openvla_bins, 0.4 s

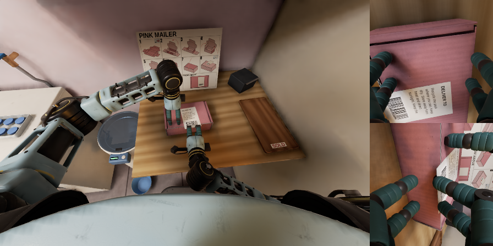R 35 34 546, -5 -54 84, -3 -84 -54, 16, tips 19 -23 131, 19 9 127, -19 16 130, -19 -23 131. L -49 -50 573, -1 43 90, -5 -90 43, 92, tips 18 54 131, 19 -54 131, -19 -53 131, -19 54 131. Base. Head 0 58. Camera 1402, 0 -53 -85

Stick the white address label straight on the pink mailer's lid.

128 126 127 128 128 128 77 128 128 128 128 137 130 128 128 128 128 128 128 128 128 129 128 128 128 211 128 128 128 128 128 128 128 127 129 128 128 128 128 128 128 128 128
